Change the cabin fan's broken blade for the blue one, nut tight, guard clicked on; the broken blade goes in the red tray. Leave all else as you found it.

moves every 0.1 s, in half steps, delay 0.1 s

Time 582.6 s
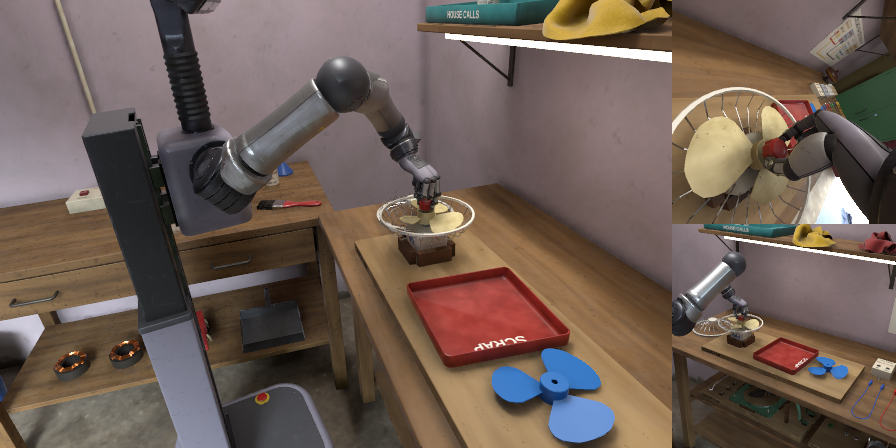C526 R545603493500600500570500429014t513520605i513556606m506538553r492535547e502525447

R499498502500366500500
R496498501501366498500
R496500501501364498500
R498496501501388498500t502519494r500501499
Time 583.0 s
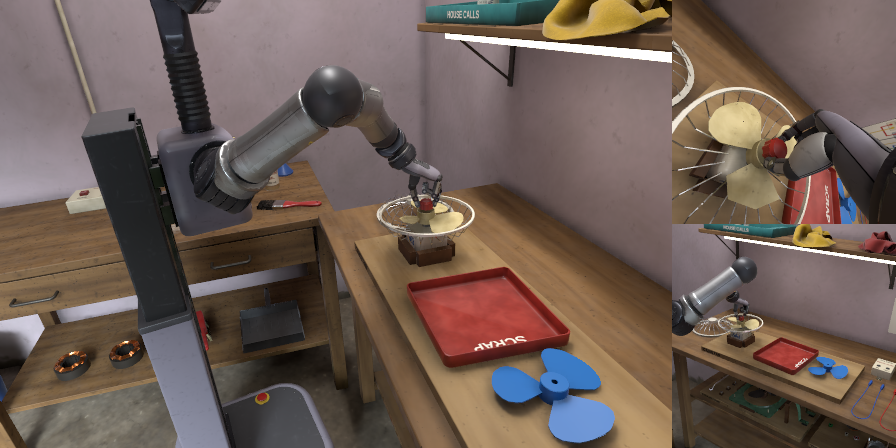C526 R545603493500600500600500502014t513520605i513556606m506538553r492535547e498527427

R498492501499432498500
hold
R499494502500492500500
R499496502
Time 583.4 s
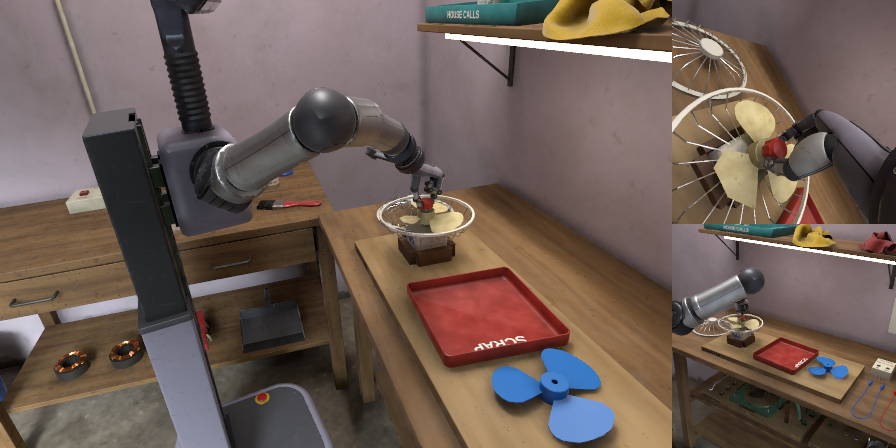C526 R545602493501600500587499549014t513521604i513556606m506538553r492536546e495532416

hold
hold
hold
hold
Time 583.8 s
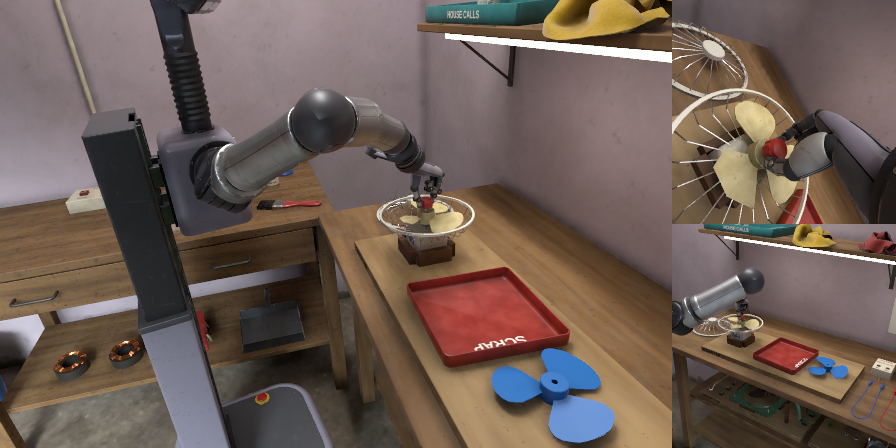C526 R545602493500600501587499550014t513521604i513556606m506538553r492536546e494532416

hold
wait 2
R492480509
R482464518
R458464543
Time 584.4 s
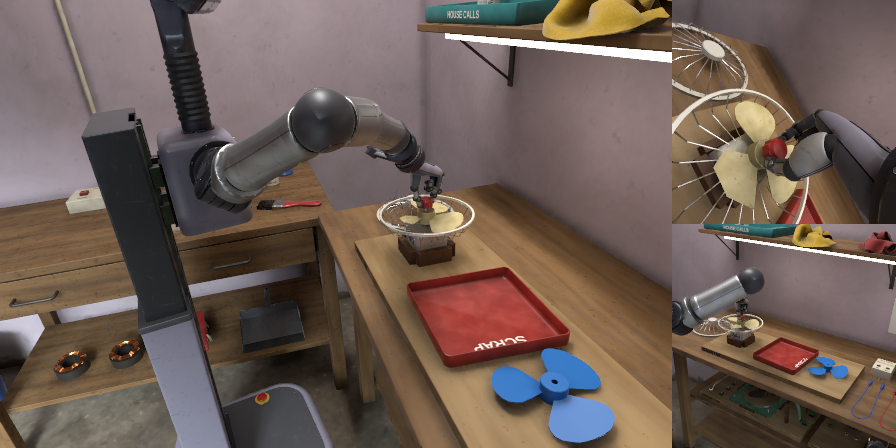C526 R545601493500600501587499550014t513521604i513556606m506538553r492536546e494532416

R434480567
R414492587
R406498595
R403498598e511462588
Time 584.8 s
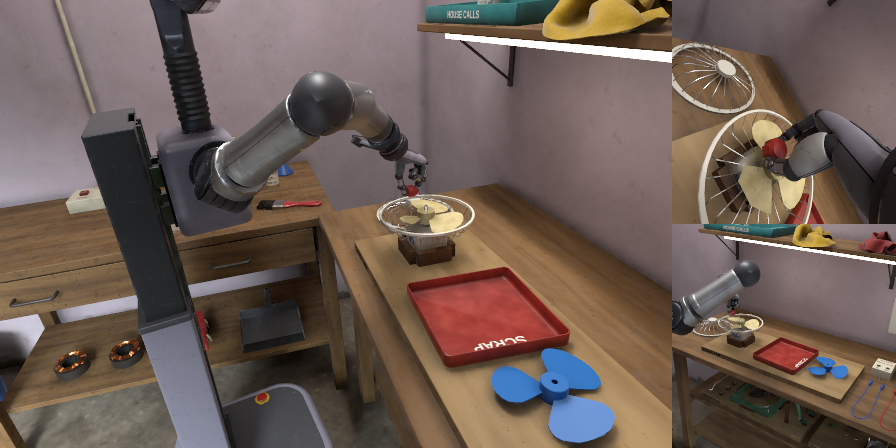C526 R536597502501600500587499550014t513521604i513556606m506538553r492536546e494526423

R401500597e508466595
R401506597t503519495e506470602
R404516594
R417546582
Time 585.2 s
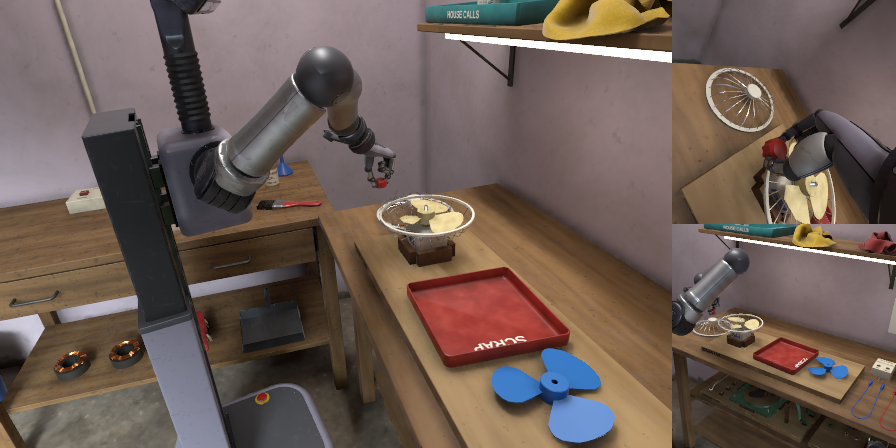C526 R519597519501600500587499550014t513521604i513556606m506538553r492536546e496519439

R436578566
R461608540
R481624520
R493630506e545578562
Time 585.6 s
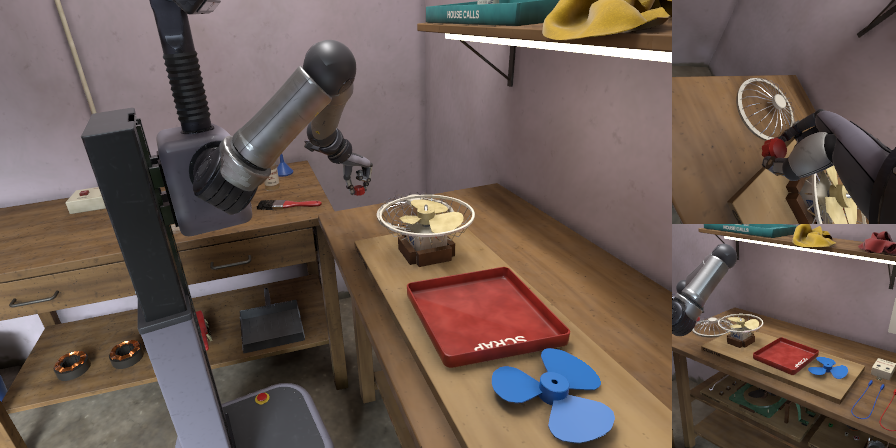C526 R507608531501600500587499550014t514520605i513556606m506538553r492536546e499520458

R498626501e542586553
R498608501e535580542
R498586501
R498560501
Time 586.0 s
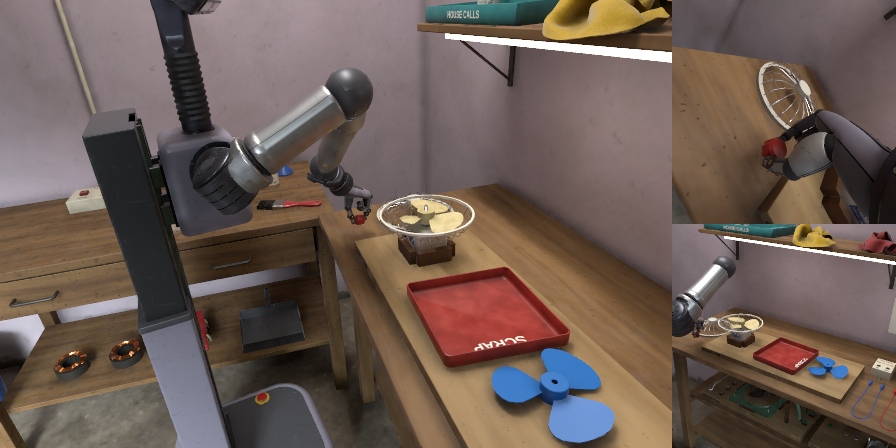C526 R507630532500600500587500550014t514520605i513556606m506538553r492536546e506534468

R498540499
R498522499
R500510500
hold
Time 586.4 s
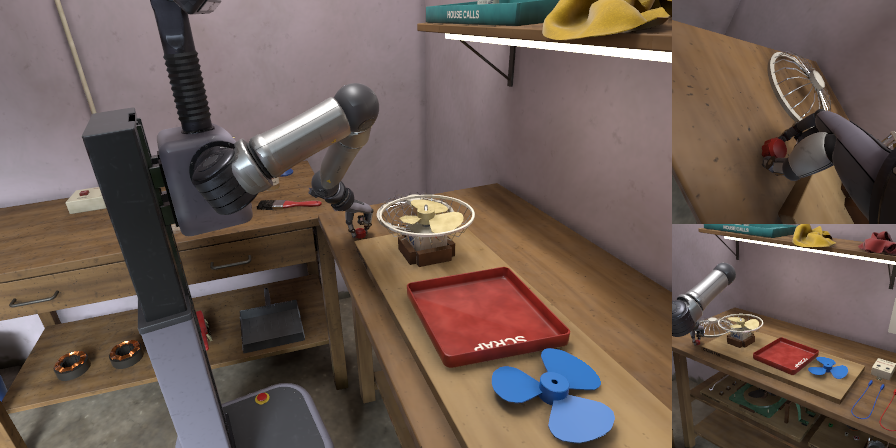C526 R506638532500600501587500550014t514520605i513556606m506538553r492536546e508540472

hold
hold
Rt500515496i501485495
R498498501500498500500t500505499i500495499
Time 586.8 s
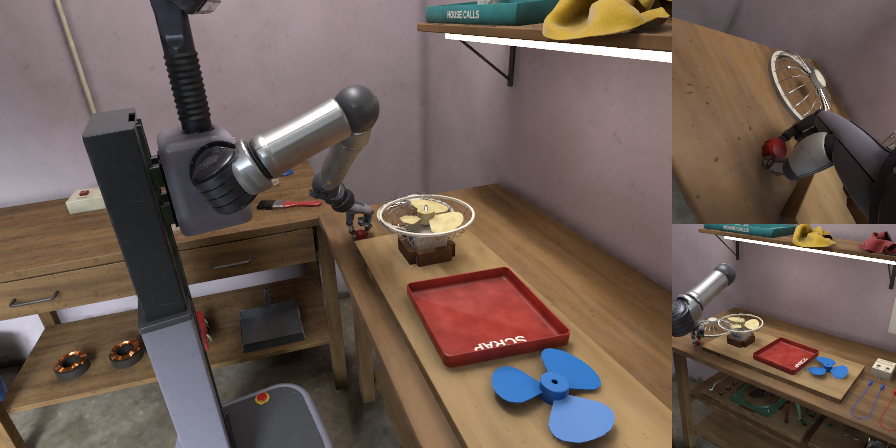C526 R507639532500600501587500550014t514520605i513556606m506538553r492536546e508541472

Rt500499500i500501500
R498494501t500498500i501502500
R498478501t500497500i501503500
R498456501500504500500t500496500i501504500
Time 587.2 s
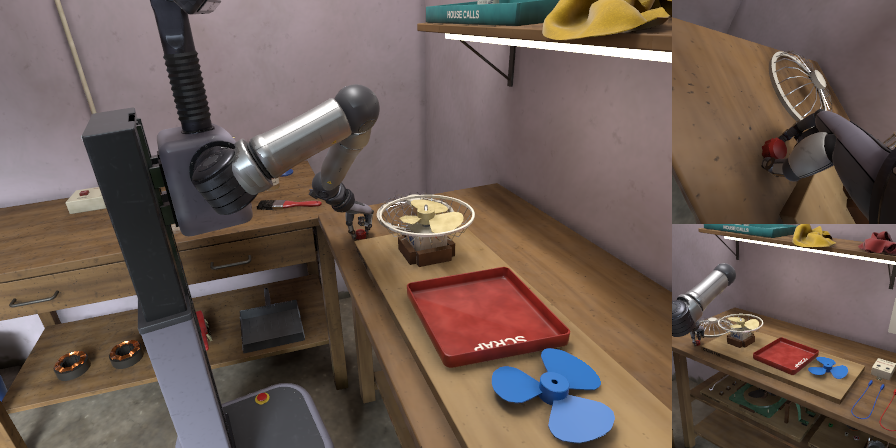C526 R507639532500600501586500551017t514518605i513558606m506538553r492536546e508541472

R498434499504512499500t499489500i500512500m500499504r500499504
R498418499508520498500i500512500m500498506r500497505
R498408499512530497500m500499507r500498506e481450470
R498402499514536498500m499500506r500499505
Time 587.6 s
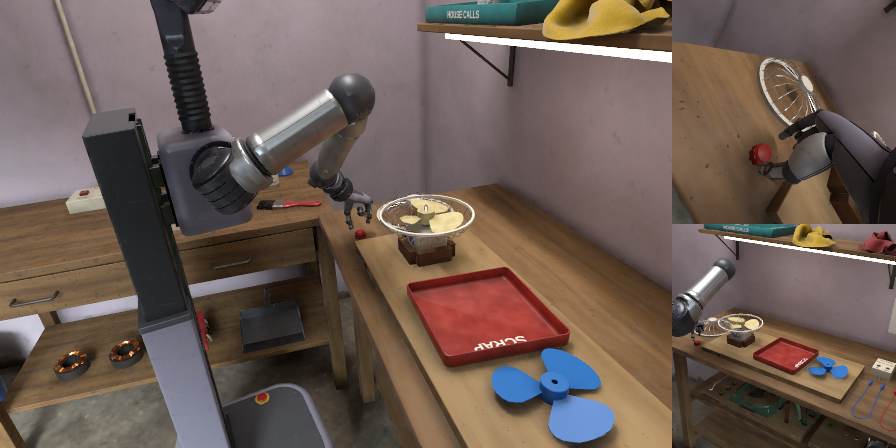C526 R507629532501600503589498546030t513510605i513568606m506537556r492535549e506534469

R498400499516540498500r500500504
R498400499516542498500
R500406494516542498500i499500500m500500501
R505412488516542498500r500500501
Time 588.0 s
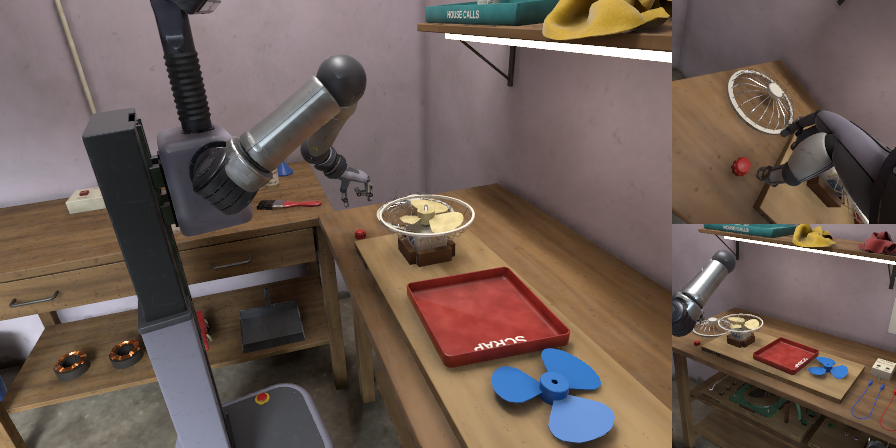C526 R507612532504599511597493524035t513507605i513572606m505537561r492534555e501525464

R514426477516542498500
R524440466516542498500
R534458457516542498500
R540472449516542498500
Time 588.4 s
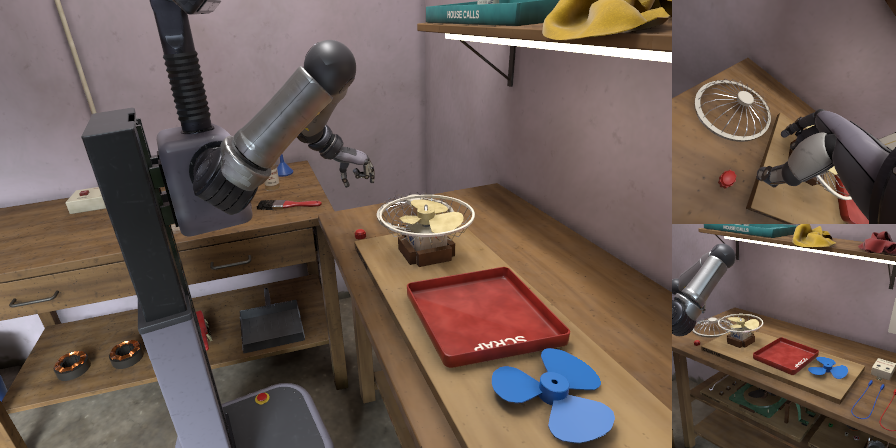C526 R509599528509598519600491498035t513507605i512572606m505537562r492534555e498519458

R548488441516542498500
R554498433516542498500
R558502427516542498500e510518439
R560504425516542498500
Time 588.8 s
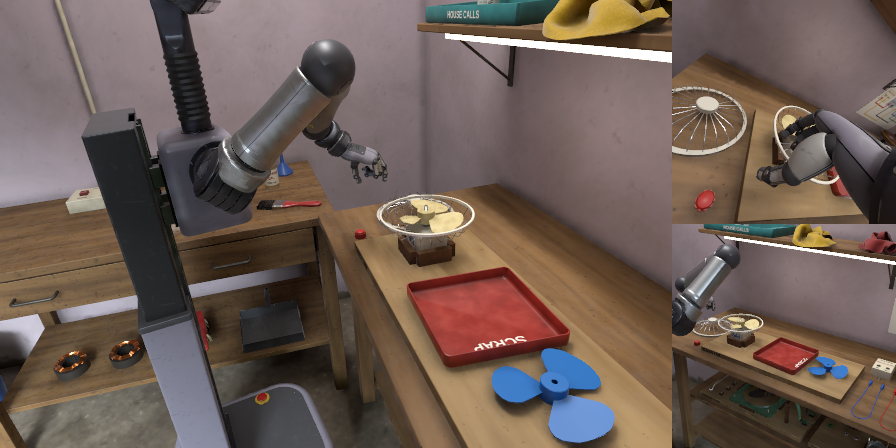C526 R517595519516595526596491472035t513507605i512572606m505537562r492534555e497519449

R562506424516542498500
R562506424515542496500
R562506424515542496500
R560506425515542496500
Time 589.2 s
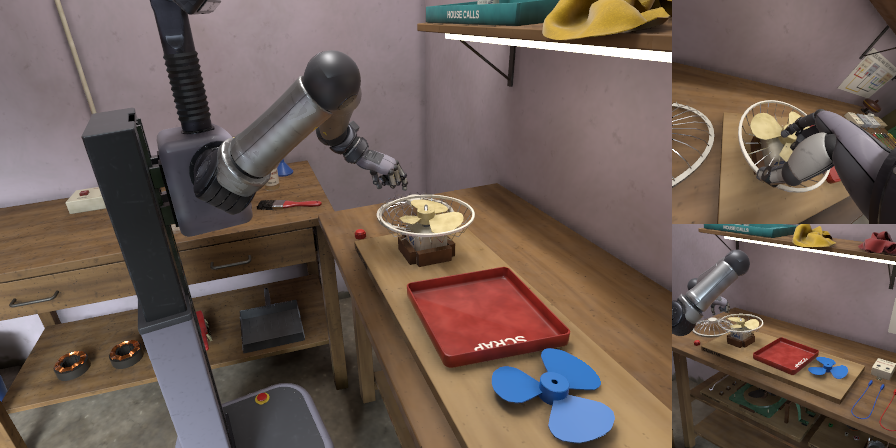C526 R529596506524592530585494448035t513507605i512572606m505537562r492534555e498522438

R554508433516542498500
R549514445514538498500
R542530465510526497500
R535548486
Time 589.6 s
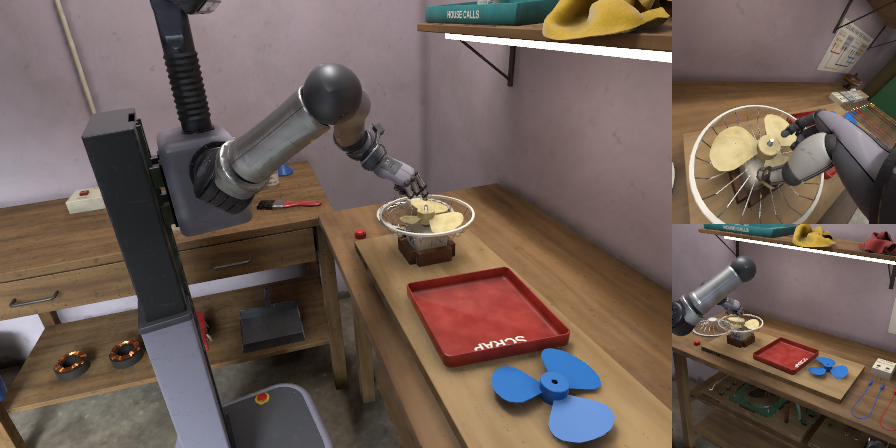C526 R539598494533589532570499429035t513507605i512572606m505537562r492534555e498526430

R525550499
R514540506
R506524507
hold
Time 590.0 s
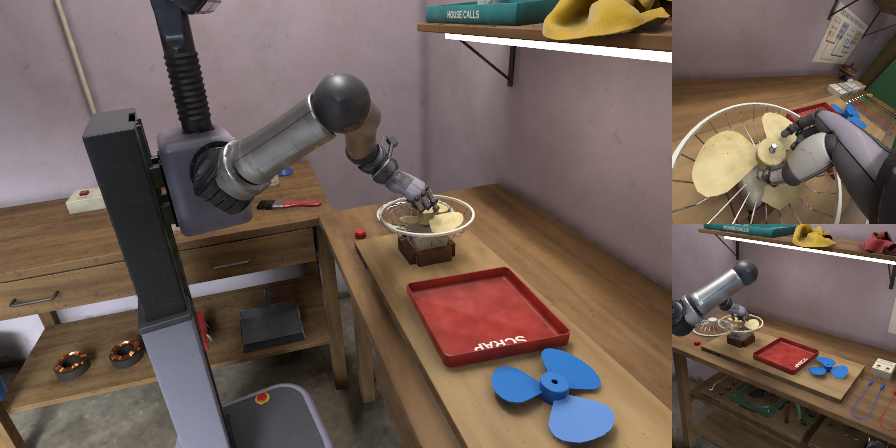C526 R544606492536588531566500425035t513507605i512572606m505537562r492534555e502530432

hold
R499500502
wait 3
Rt499504500i500498500
hold
Rt500504500
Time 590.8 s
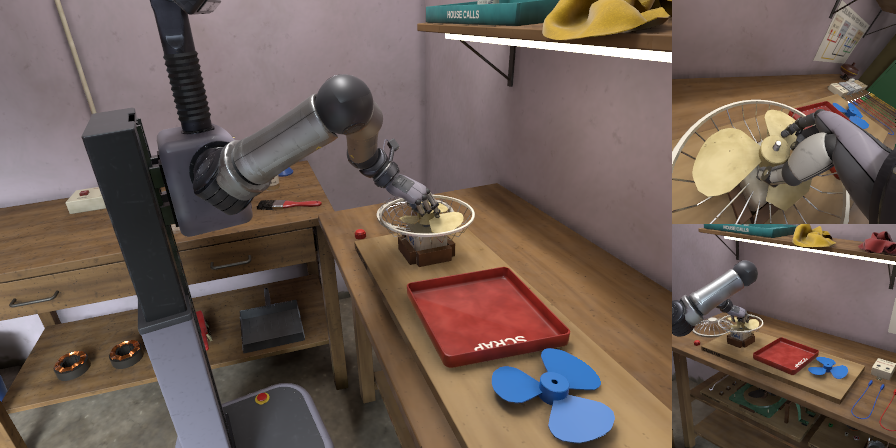C526 R544607492536588531566500425034t513507605i512571606m505537562r492534555e503531433

Rt500504500i500497500
Rt500504500
Rt500504500i500496500
Rt500504500i500495500
Rt500504500i500494500
Rt500504500i500493500
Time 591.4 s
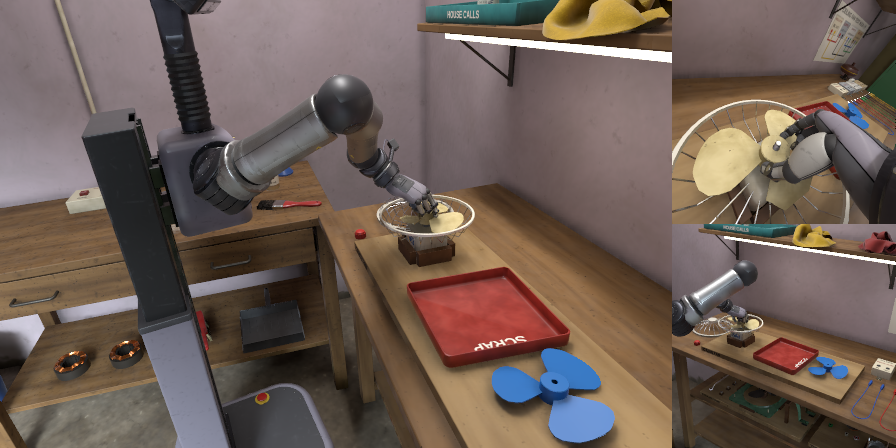C526 R544607492536588531566500425025t512514605i512566606m505537562r492534555e503531433

Ri501494499
Rt501514497i502485496m500500498r500500498
Rt502524494i503477493m500500497
R499488502t502527492i503475492r500500497
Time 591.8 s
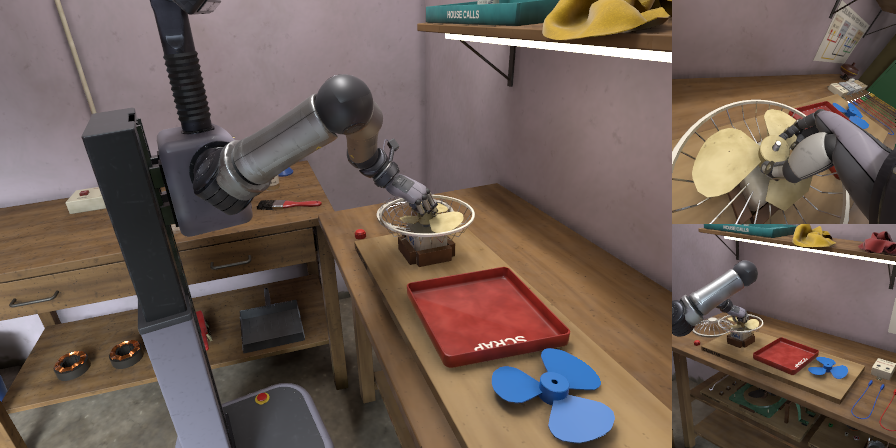C526 R544607492536588531566500425022t512515605i513562605m505537561r492534555e502531433

R499468502t503527492i503474492m500500497
R499448502r500500498
R498436501500502500500m500500497r500500498e479482479
R501434487500506500500r500500498e477484471
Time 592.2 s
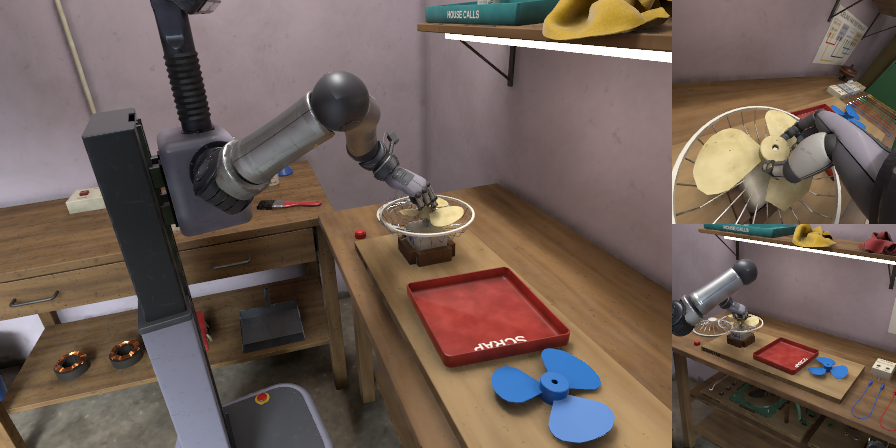C526 R545602492536588532566500425020t512517605i512562605m505537558r492534552e501529432

R505438465500512500500e474490460
R514454432500518500500m500500498r500500498
R520474401500522500500
R522490379500524500500
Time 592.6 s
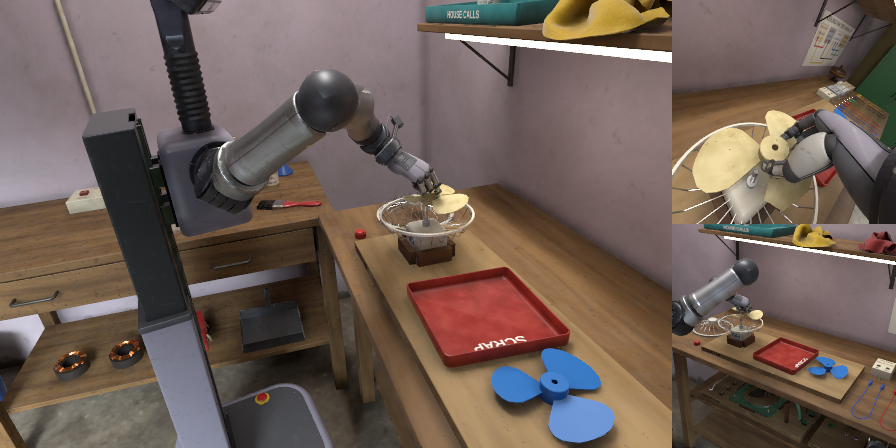C526 R546592485538588529560500420020t513516605i512562605m505537555r492534550e497527425

R524498371500524500500t501526492m500501498r500501498
R525498370500524500500
R525498370498524501500e457568415
R526500372498524501500e459594416
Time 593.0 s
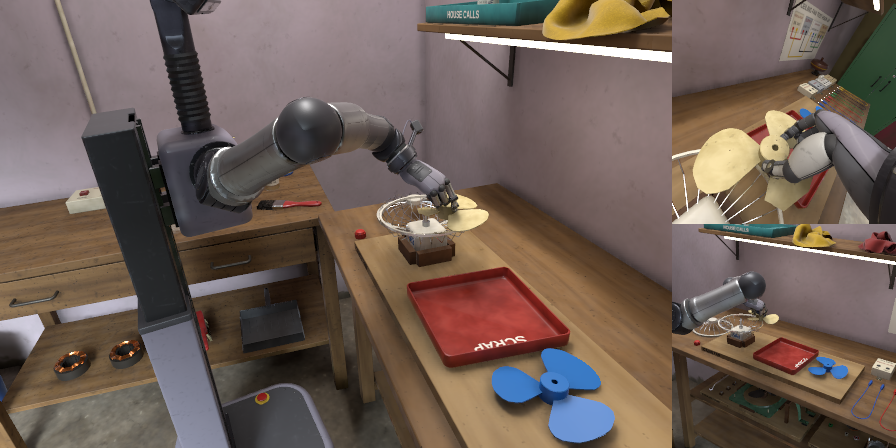C526 R551591462542588524548501412021t513516605i512562605m505538553r492535548e489533409

R525502370498524501500r500501499e461618422
R526510372500526500500e463626436
R525528376500530500500
R520558401498532499500
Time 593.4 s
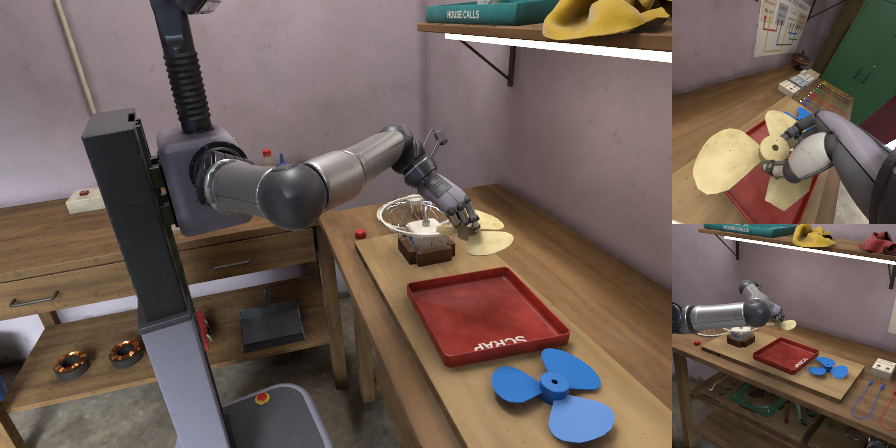C526 R556592439544588518535501406021t512516605i512562605m505538553r492536547e482552396

R511590437498530499500
R504614472498526499500
R502624491500522500500
R500614500500518500500
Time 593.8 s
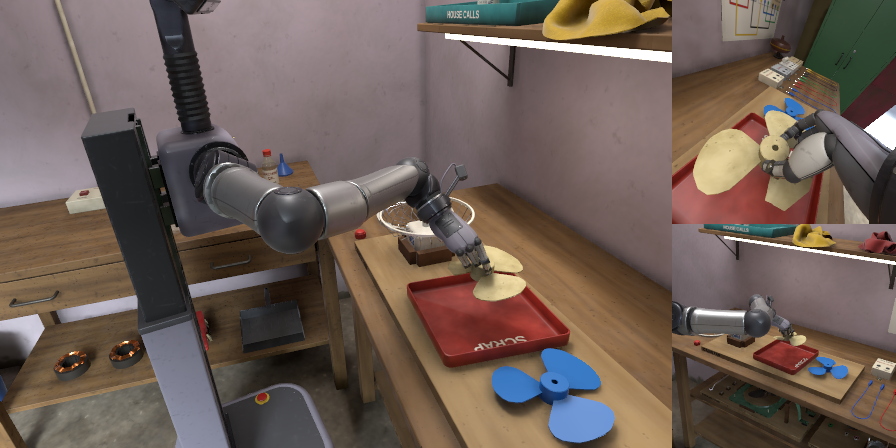C526 R558608428547588509519500402021t512516605i512562605m505538553r492536547e481559393

R498596501
R498570501
R498548501
R499530502
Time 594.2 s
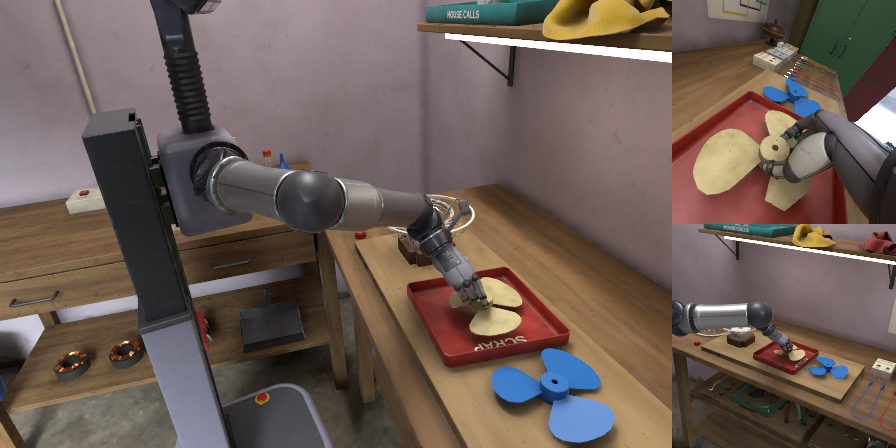C526 R558624428547588506512500401021t512516605i512562605m505538553r492536547e488555399

R499516502
hold
hold
hold
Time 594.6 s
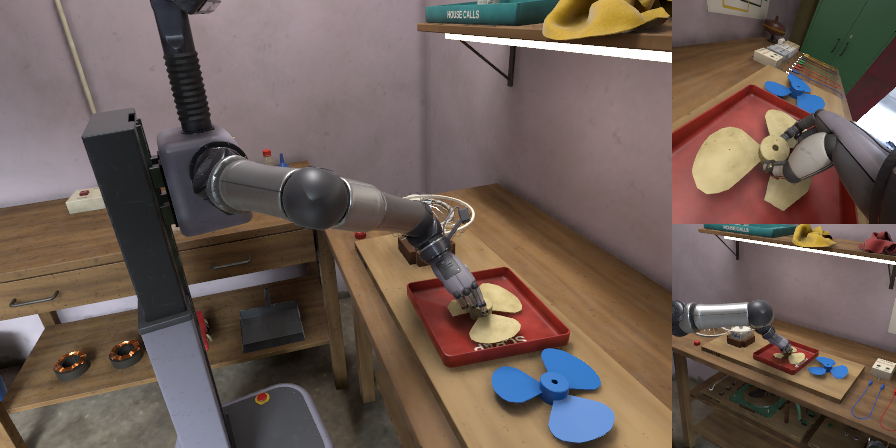C526 R558628428547588506513500401021t512516605i512562605m505538553r492536547e490555400

R498498501500498500500t500514497i502486497
Rt500501500i500499500
Rt500499500i500502500
Rt500498500i500503500
Rt500497500i500503500
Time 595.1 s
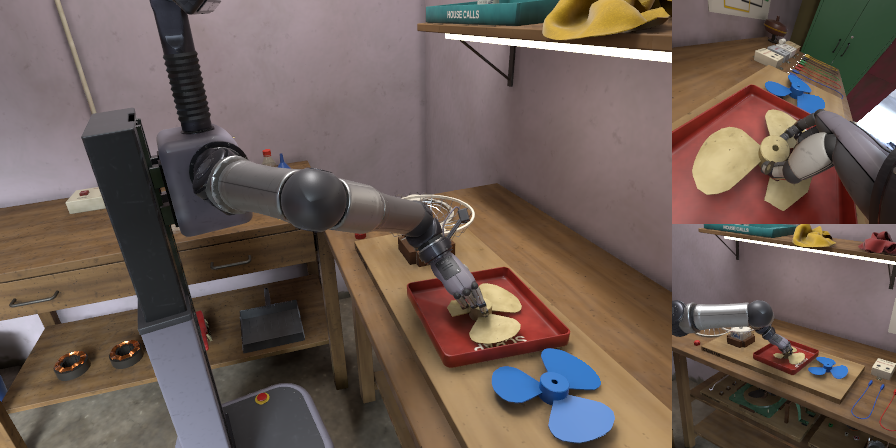C526 R558628428547588507513500401024t512514605i511564605m505538553r492536547e489555400

R499494502t500492500i500507500m500499502r500499502
R499474502499502498500t501492500i501508500m500499505r500499504
R499452498499506496500t500494500i501505500m500498506r500499504
R503438472499514496500i501502500m500499506r500499505
